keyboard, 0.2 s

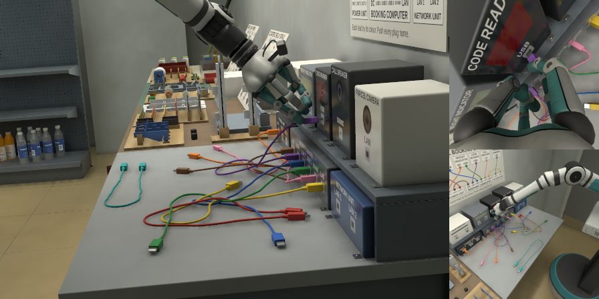R 147 224 1281, 68 72 -9, -68 68 26, 48, tips 0 28 100, 23 -8 147, 38 9 153, -17 23 147, -23 -7 147. Base. Camera 379, -2 23 97, 100 7 0

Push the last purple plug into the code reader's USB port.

> d1 r1 s1 i3 x15
